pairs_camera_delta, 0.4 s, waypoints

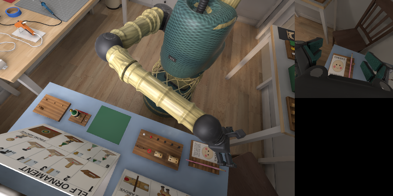R 338 211 573, 65 50 57, -26 85 -46, 112. Base. Camera 734, 8 -45 -89

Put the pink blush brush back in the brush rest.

done
